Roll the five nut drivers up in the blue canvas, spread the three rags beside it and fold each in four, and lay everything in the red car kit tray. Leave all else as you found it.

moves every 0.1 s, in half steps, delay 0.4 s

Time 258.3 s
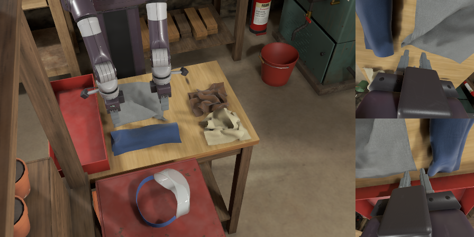C548 R431763481500600501528501404028e408663533 L477763500501600498481502598031e473654548

R499516502 L497518510
R499516502 L498516509
R499512502 L498512506
R500506503 L499508504
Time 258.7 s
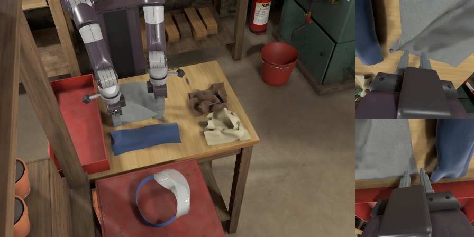C548 R431768482499600504530504405028e409670532 L474768505500600500483500599031e471655548

hold
R500500503
hold
hold
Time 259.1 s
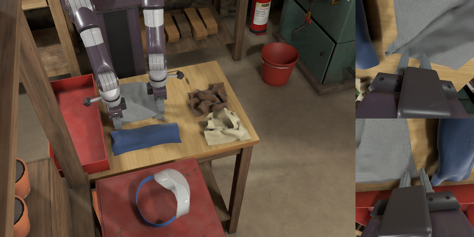C548 R431771482499600504530504405028e409674532 L473771506500600500484500599031e471658547

hold
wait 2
R499496502
hold
hold
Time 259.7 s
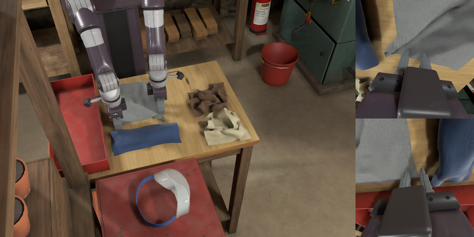C548 R432772482499600503530504405028e409675533 L474772506500600500484500599031e471658547

hold
R499498504 L500500503
R499500504
L500502503
R499502502 L499502502500500500497
R499502504500500500496
L499502502
R498502506500500500496
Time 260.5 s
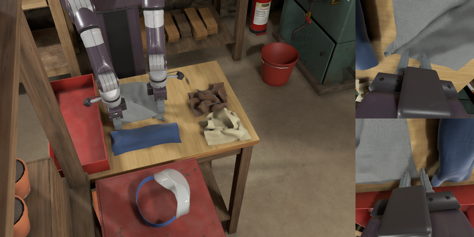C548 R431772482499600503530504405028e409675533 L474772506500600500484500599031e471658547

R496502507
R498500509500500500496
R498502509 L500500503500500500503
R498502509500500500496
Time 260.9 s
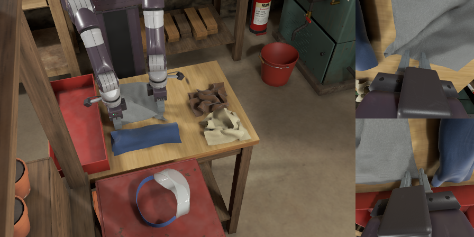C548 R431772483499600503530504405020e409675533 L474772506500600500484500599028e471659547

R498502509 L499502502
R498500509500500500496 L499502502500500500497
R497500510
R496502507500500500497
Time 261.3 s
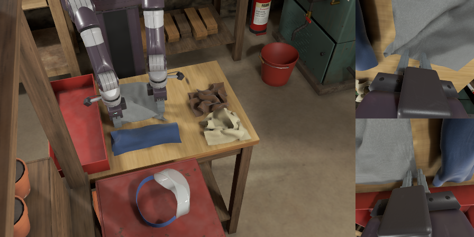C548 R431772483499600503530503405013e409674533 L474772506500600500484500599031e471659547

R498502506 L500500503
R498500509500500500497
hold
R496502507 L499502502
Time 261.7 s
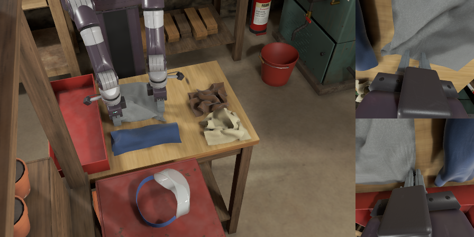C548 R431772485499600503530503405002e409672533 L474772506500600500484500599028e471659547

R498500506500500500504 L499502502500500500503
hold
hold
L500500503500500500497
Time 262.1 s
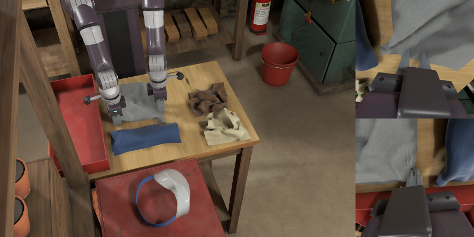C548 R431772485499600503530503405002e409671533 L474772506500600500484500599028e471659547

hold
hold
hold
L502500504
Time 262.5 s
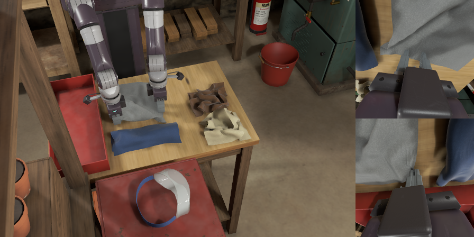C548 R431772486499600503530503405002e409670533 L474772506500600500484500599031e471659547

L506500508
L511500509
L514500512500500500503
L514500514
L514500514
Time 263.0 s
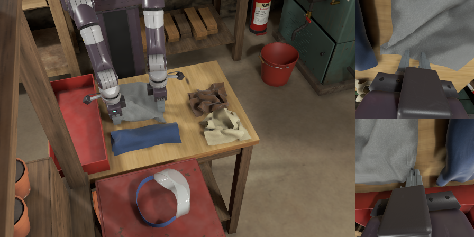C548 R431772486499600503530503405002e409670533 L474772506500600500484500599028e471659547

L514500514
L516500516500500500503
L514500514500500500503
L512500513500500500497
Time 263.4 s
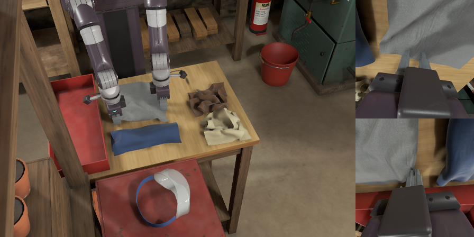C548 R431772486499600503530503405002e409670533 L477772508500600500484500599028e473658548

L509502511
L506500508
hold
hold
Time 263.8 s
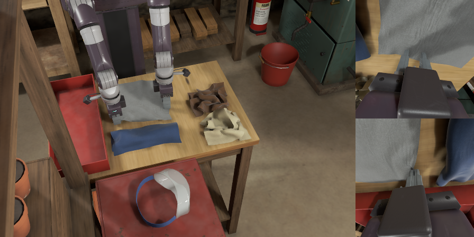C548 R431772486499600503530503405002e409670533 L480772511500600500484500599029e475656548

hold
L503494497
L504486493
L503480487
L501478483
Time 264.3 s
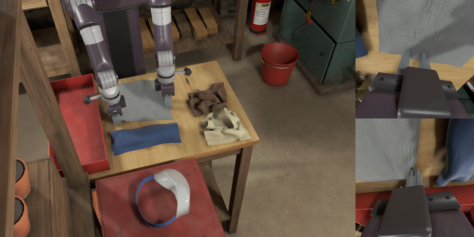C548 R431772486499600503530503405002e409670533 L481772512500600500484500599028e476656548

L502484473500502500500
L503488463500506500500
L502492452500508500500
L500494448500510500500
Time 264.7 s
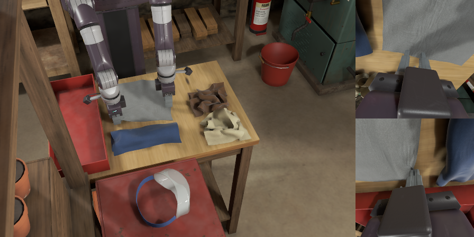C548 R431772486499600503530503405002e409670533 L481770510500600500484500599028e477655548

L499494452500508500500
L500496463498506499500
L501502477498504499500
L502508488
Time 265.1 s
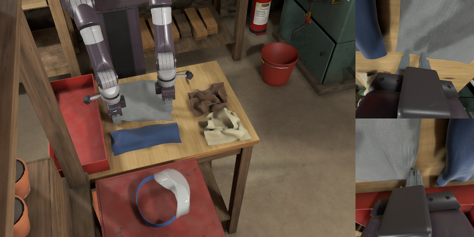C548 R431772486499600503530503405002e409670533 L482768501500600500488500599028e476658548

L501514493
L501518496
L500516497
L500512500
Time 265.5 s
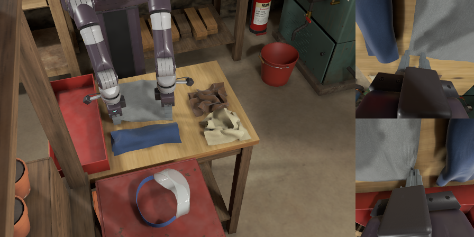C548 R431772486499600503530503405002e409670533 L482768494500600501492499600028e476666547

hold
hold
hold
hold
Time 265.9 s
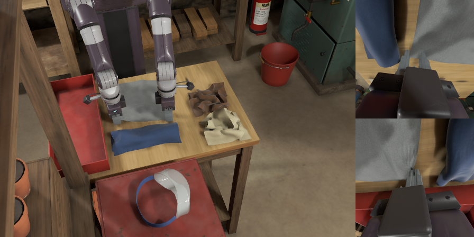C548 R431772486499600503530503405002e409670533 L482772492500600500492500600028e476673548

L500500503
hold
L499502502
L499502502
L499502504500500500496
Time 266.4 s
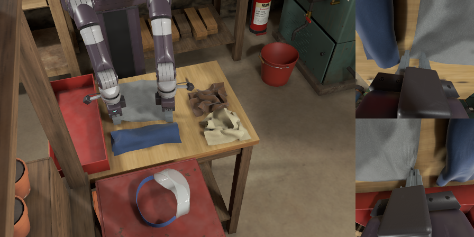C548 R431772486499600503530503405002e409670533 L482772492500600500492500600028e476673548

hold
L499502507500500500496
L499502510
L499502510500500500496
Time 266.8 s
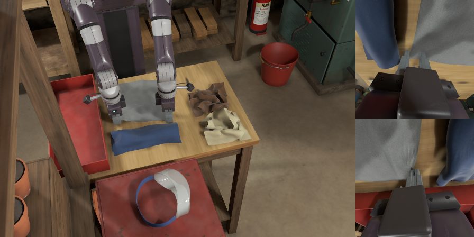C548 R431772486499600503530503405002e409670533 L482772492500600500492500600026e476674548

L499502510
L499502510500500500496
L499502510
L499502510502500501497
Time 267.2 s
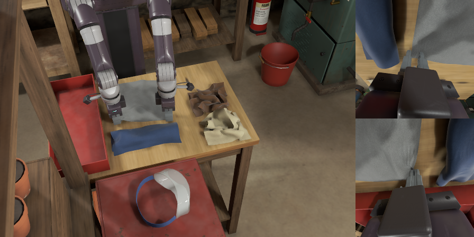C548 R431772486499600503530503405002e409670533 L482772493500600500492500600016e476673548

L499502510
L498502509500500500497
L498502509
L499502510500500500497
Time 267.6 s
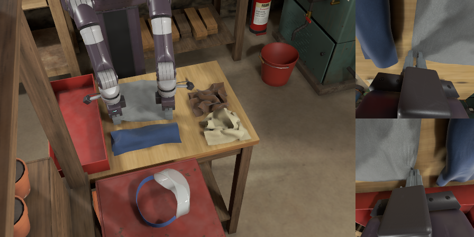C548 R431772486499600503530503405002e409670533 L482772494500600500492500600009e476671548

L499502510
L499502510
L499502507
hold
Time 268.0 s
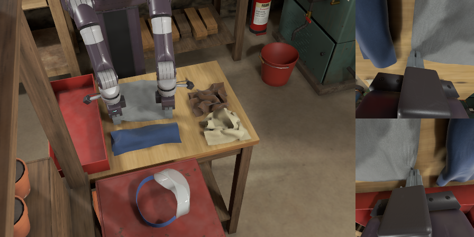C548 R431772486499600503530503405002e409670533 L482772495500600500493500600000e476670548

hold
L499494504501500498510
L499488504503500500520
L499484502
L499484502504500501512
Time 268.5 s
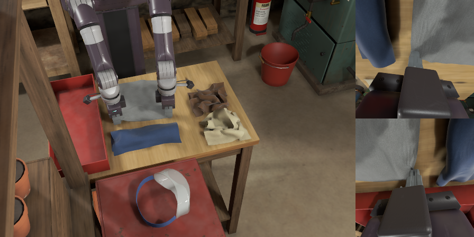C548 R431772486499600503530503405002e409670533 L482772495500600499493501600000e476669547

L499488502506500502500
L500492500506500502500
hold
hold
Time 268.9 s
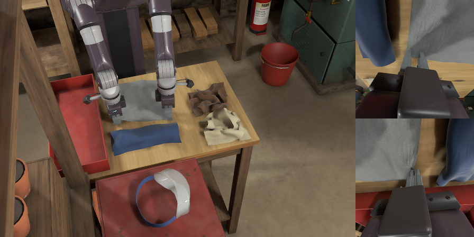C548 R431772486499600503530503405002e409670533 L482771495500600501493499600020e476668547

hold
L499504502
L497510500498500499500
L496514499497500497500
